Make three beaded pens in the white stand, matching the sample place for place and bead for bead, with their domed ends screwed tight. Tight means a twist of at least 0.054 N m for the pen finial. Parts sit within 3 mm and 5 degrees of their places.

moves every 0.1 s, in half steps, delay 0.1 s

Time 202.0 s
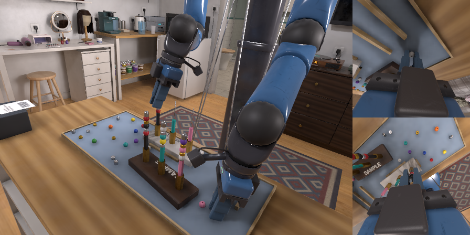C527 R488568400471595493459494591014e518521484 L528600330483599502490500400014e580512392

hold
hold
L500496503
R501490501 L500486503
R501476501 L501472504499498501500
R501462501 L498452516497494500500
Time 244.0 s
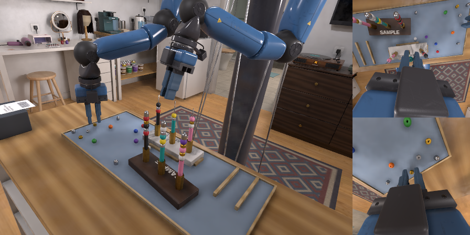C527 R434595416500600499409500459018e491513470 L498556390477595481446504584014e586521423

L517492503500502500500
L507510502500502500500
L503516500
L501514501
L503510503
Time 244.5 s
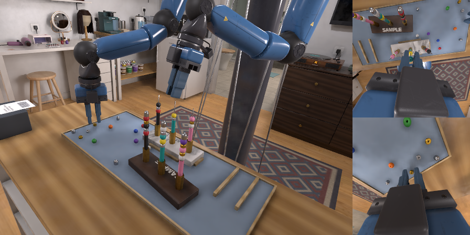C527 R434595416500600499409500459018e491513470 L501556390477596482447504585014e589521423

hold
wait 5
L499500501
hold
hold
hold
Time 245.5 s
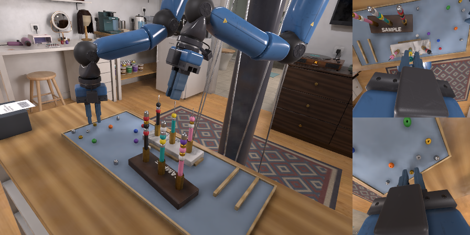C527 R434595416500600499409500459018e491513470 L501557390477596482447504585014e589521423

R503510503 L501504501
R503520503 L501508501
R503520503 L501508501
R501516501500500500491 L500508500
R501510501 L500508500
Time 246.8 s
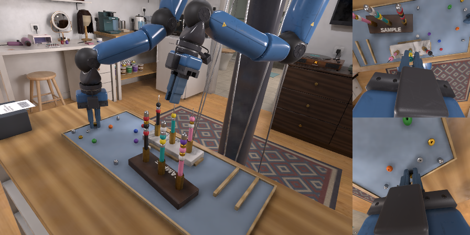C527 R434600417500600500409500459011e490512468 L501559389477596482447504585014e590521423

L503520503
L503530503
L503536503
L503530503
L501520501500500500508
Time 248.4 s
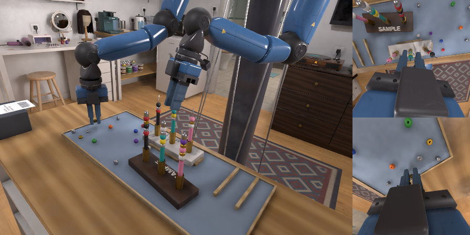C527 R435594416500600500408500461011e492514470 L501562390477596482447504585022e590521424

R568448470500508500500 L506442500499500504500
R581454463500510500500 L516464493
R587458463501510499500 L531490486499500504500
R587458463501510499500 L551512478499500504500
R585458462500510500500 L568526470499500504500
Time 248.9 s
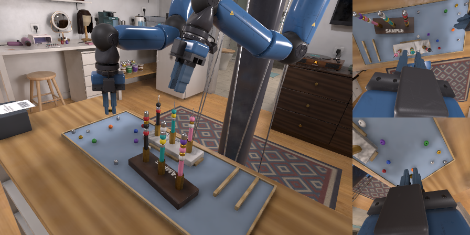C527 R453580408500600500405500469011e502517472 L504551388474595480447503585022e592522424

R587458463499510499500 L580534465499500504500
R587458463499510499500 L585538462499500504500
R584460463501510499500 L584544463499500504500
R584460463501508499500 L578552466497500506500
R583458462499508499500 L564564471497500506500
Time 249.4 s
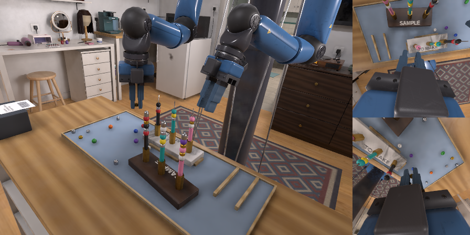C527 R477568397499600500402499479011e509518471 L525560378470593480447501585022e610522432

R584458463499510499500 L547574480499500504500
R584458463501510499500 L528574489499500504500
R584458463500510500500 L516564496
R581460463499510499500 L507544499499500501500
R576464466499508499500 L503524500
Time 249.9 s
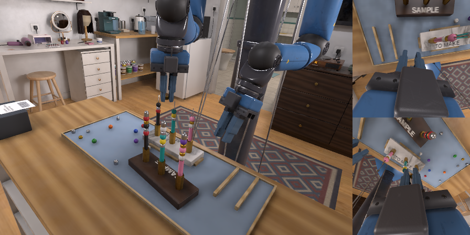C527 R500557386499600500401499488011e515516464 L536579373466592479448500585022e617521439

R564470474501506499500 L501510501
R550480480501506499500
R533502488499506499500 L500500503
R517522495499506499500
R507530499500504500500
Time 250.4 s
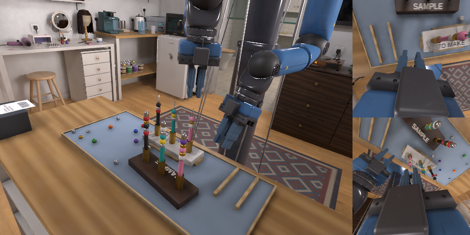C527 R515551379500600500400500494011e519513457 L537582372466591479448500585022e617521439

R501528501500502500500
R500524503
R501516501
R501508501
hold
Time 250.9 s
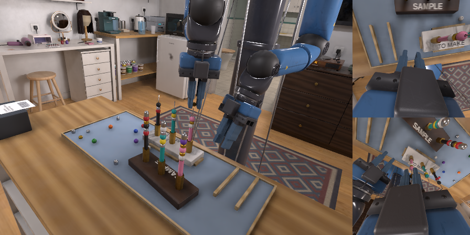C527 R516558378500600500400500497011e519514458 L537582373466591479448500585022e617521439

hold
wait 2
R503502503
R503504503
R501508501
R501508501
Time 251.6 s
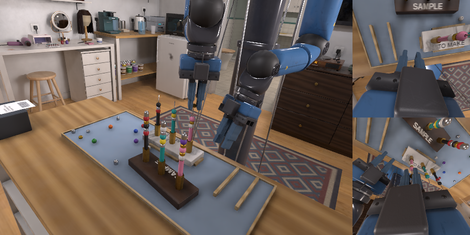C527 R516559379500600500400500496011e519514458 L537582373466591479448500585022e617521439

R500508500
R500506500
R501504501
hold
hold
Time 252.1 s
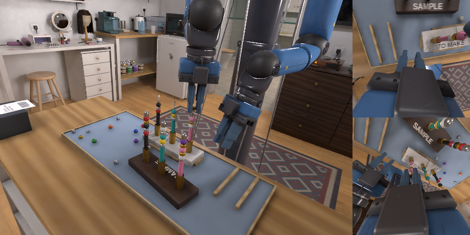C527 R516561378500600500400500497011e519514458 L537582373466591479448500585022e617521439

hold
R501510501
R501522501
R500524503
R501522504500502500508
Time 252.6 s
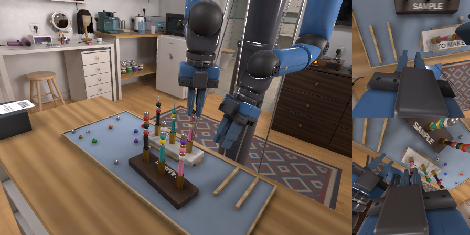C527 R516564378500600500400500496011e519514458 L537582373466591479448500585022e617521439

hold
hold
R501500501
R501498501
R501486501
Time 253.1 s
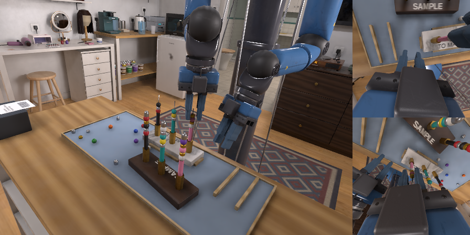C527 R516566378500600500400500497019e519514459 L537582373466591479448500585022e617521439

R501472501
R501452501497502500500
R499436501496506501500
R493440504494510503500
R487454507494512503500 L501498501
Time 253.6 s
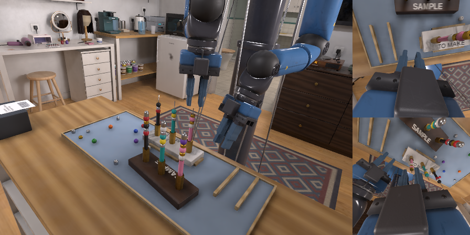C527 R515554378499600498400499500019e519514459 L537582373466591479448500585022e617521439

R469484511494512500500 L501488501
R449512516494510500500 L501474501
R429532524494512503500 L500452503501500499500
R415540527493514504500 L497432503503500497500
R409544530491512503500 L486418505501500496500
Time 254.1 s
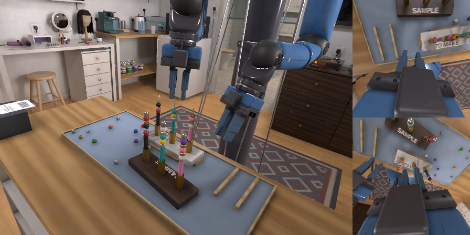C527 R502555382497600492401498512019e516516464 L537574373466592480448500585022e617521440

R409546530493512501500 L472416511503500494500
R408546531493514501500 L449432519504500493500
R409546530491514503500 L429454524504500493500
R409544530491512503500 L415474530503500494500
R409544530493512504500 L408490531504500496500
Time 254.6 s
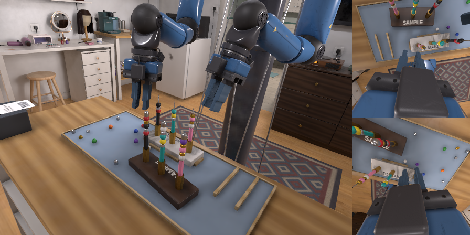C527 R476568390495599485403499525019e511519473 L523557377471594482447500585022e608522431

R409544530493514504500 L405498534504500496500
R409544530491514503500 L406500535503500497500
R408544528491514503500 L408500534503500497500
R408544528491514503500 L406500532503500497500
R410544528493514504500 L406502532504500496500
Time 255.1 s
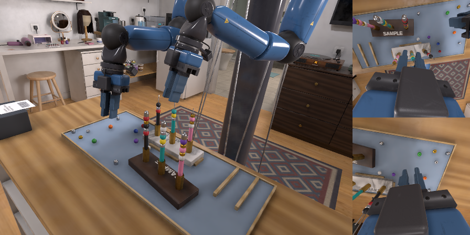C527 R450580398491597479407499537019e505519475 L497556386475596484447500585022e587521422

R415542527493512504500 L409508532504500496500
R427538523494510503500 L420522530501502496500
R446534519494510503500 L436538523501502496500
R472528511 L456552518503500497500
R491520503497504503500 L474560511504500499500
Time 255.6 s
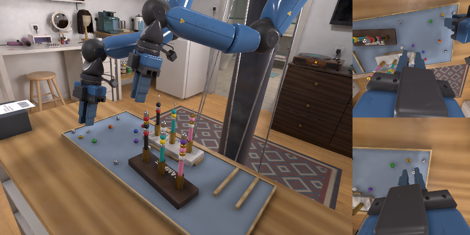C527 R431592404487596475411500546019e496516473 L474563393481597487447501585022e566514419

R500510500 L489566505503500497500
L499570501503500497500
R501498501500500500500 L503572500
L503570500501500499500
L504566501503500497500
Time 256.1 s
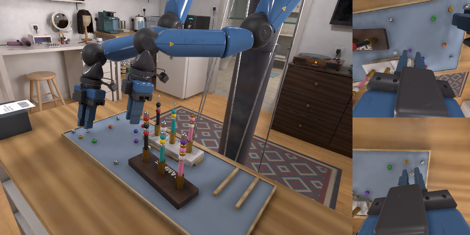C527 R430594404486596474412500547019e495516473 L472582394483598489447500585022e560511418

L501558501
L503540500
L504522501500500500500
L504510501
hold
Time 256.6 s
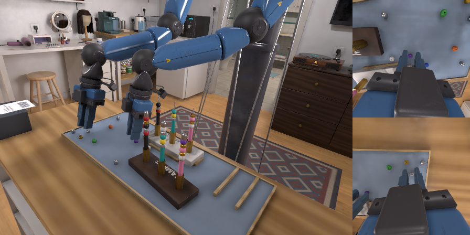C527 R430594404486596474412500547019e495516473 L472594394485598491447500585022e555508417

hold
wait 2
L501510501
L501520501
L501520501
L501518501
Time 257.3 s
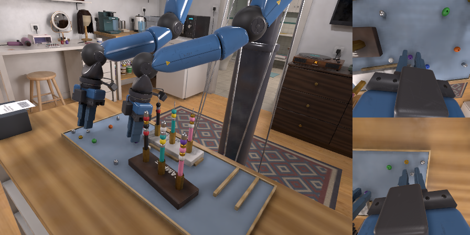C527 R430594404486596474412500547019e495516473 L472597394485598491447500585022e553506416

L504510501
L504500501500500500500
L504498501
L501498501500500500489
hold
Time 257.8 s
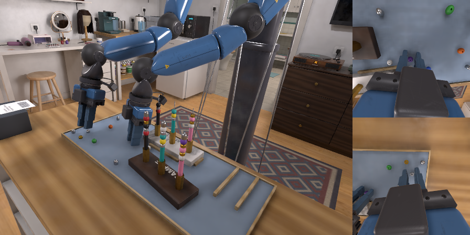C527 R430594404486596474412500547019e495516473 L472599394485598491447500585022e551505416

hold
hold
hold
hold
hold
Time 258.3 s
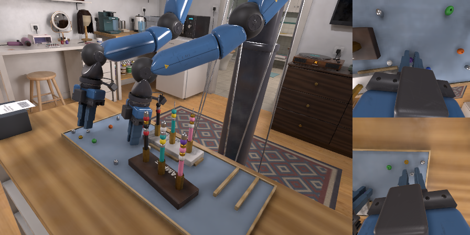C527 R430594404486596474412500547019e495516473 L472599394485598491447500585014e551505416

hold
L504486501
L501472501
L501448501501500501500
L507426502
L518414496501500501500
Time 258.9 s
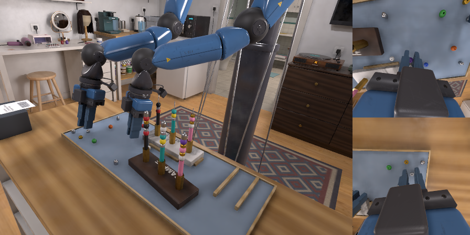C527 R430594404486596474412500547019e495516473 L472591394485598491447499585014e555508417

L530410491504500501500
L547416485504500501500
L563426478
L577440476503500500500
L584452472503500500500
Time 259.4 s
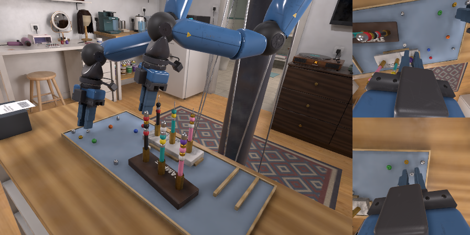C527 R430594404486596474412500547019e495516473 L484568390483598494447496585014e569515418

L588456470501500501500
L588458470501500501500
L580464473503500500500
L570468477503500500500
L553476482
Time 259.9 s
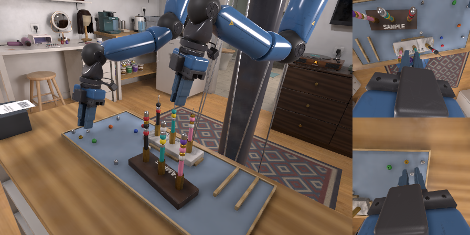C527 R430594404486596474412500547019e495516473 L506557382481598496448493585014e586520419

L538486488
L521500493501500499500
L507514499
L503518500
L501516501
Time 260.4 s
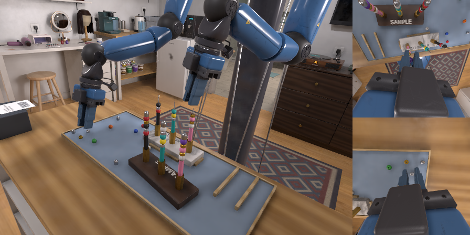C527 R430594404486596474412500547019e495516473 L513556379481598498448492585014e591521420

L501508501
hold
hold
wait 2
R503510500 L501502501
R503520500 L504506501
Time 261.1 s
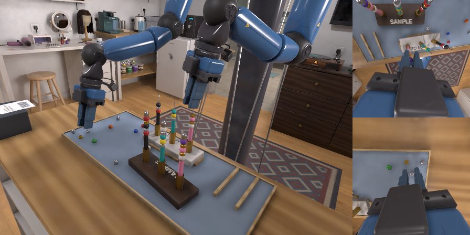C527 R430594404486596474412500547019e495516473 L513557379481598497448492585014e591521420

R503522503 L503508500
R501518501500500500490 L500508500
R501510501 L499508501
L499508501
hold
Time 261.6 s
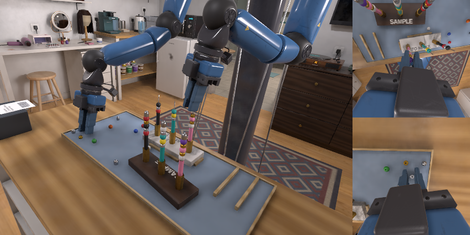C527 R430599404486596474412500547019e494515472 L513560379482598498448492585014e592521421

hold
hold
hold
hold
hold
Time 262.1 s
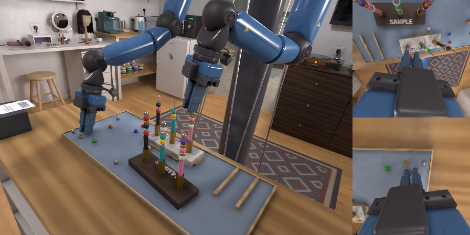C527 R430599404486596474412500547011e494515472 L513560379481598497448492585014e592521421

L503508503
L504514501
L504516501
L501514501500500500509
hold
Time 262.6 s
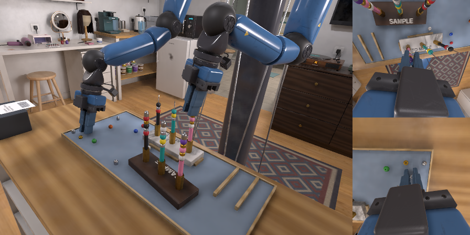C527 R430599404486596474412500547011e494515472 L513563379482598497448492585014e592521421

hold
hold
R501496501 L503498503
R504486501500502500500 L503488503
R511474500 L504478501499500501500
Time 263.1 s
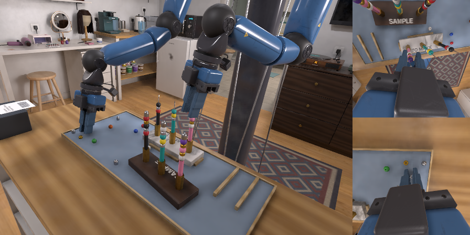C527 R430598404486596474412500548011e494515472 L513563379482598498448492585023e592522421

R531464495500504500500 L514472500497500503500
R557458490500506500500 L530474502496500504500
R578452486500508500500 L552484502493500507500
R588446484500508500500 L566498502489500511500
R594446482500508500500 L561520502487498513500
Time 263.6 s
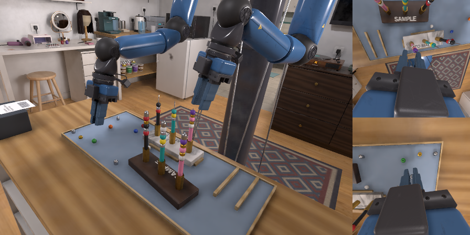C527 R444587401485596475415500552011e503519477 L521558379477597493448494585023e598522424

R594446482499510499500 L544542502487498510500
R591448482499510499500 L523568500489500508500
R591448482500508500500 L506584500489500508500
R592448480500508500500 L500580500489500508500
R592448480500508500500 L499564501491500508500
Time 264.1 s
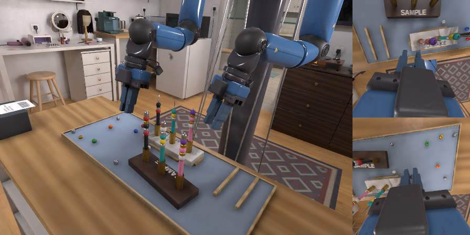C527 R469572396482596476420499559011e514521483 L529574379468593482448499585023e614521435

R594446482500508500500 L501544501494498506500
R594446482500508497500 L503526503
R587450483500508497500 L503512503499500501500
R577456484500508500500
R561466488500506500500
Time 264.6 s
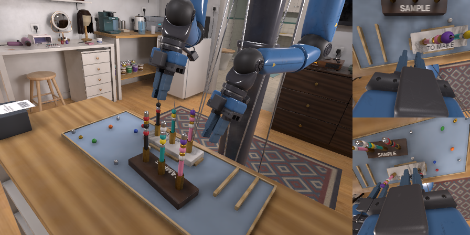C527 R493558391480595478425500566011e518521482 L529582379465591478447500585023e617521436

R544478491
R526494495500504497500
R511508500
R504516501
R501516501
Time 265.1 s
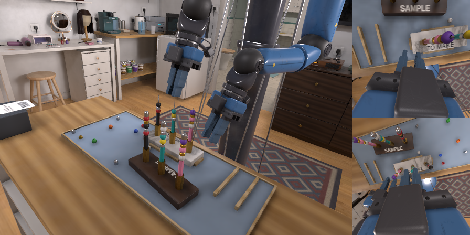C527 R501555389480596479427500569011e519521479 L529582379465591479447500585023e617521436

R501510501
hold
hold
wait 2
R501502501
R503506503
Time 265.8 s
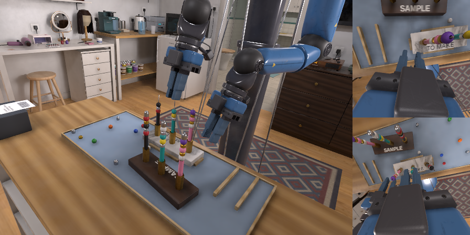C527 R501557389480596479427500568011e519521480 L529582379465591479447500585023e617521436

R501508501
R500508500
R499506501
R499506501
hold
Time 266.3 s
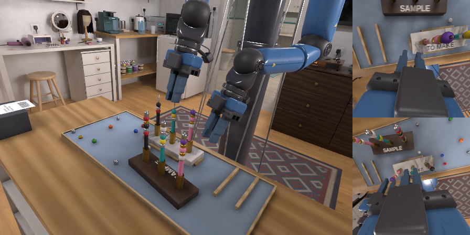C527 R501559389480596479427500568011e519521480 L529582379465591479447500585023e617521436

hold
R501500501
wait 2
R503512503
R503524503
R504524501
